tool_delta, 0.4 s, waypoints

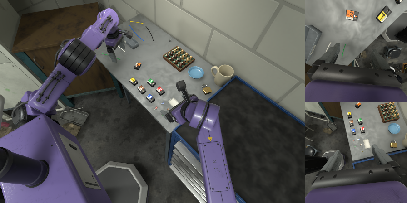R 56 597 317, -30 77 57, 81 -12 58, 94. L -223 703 710, 1 100 1, -35 1 -94, 94. Camera 824, -4 87 49, 100 5 0

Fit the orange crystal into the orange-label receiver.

R500500500 L484508487499500500500
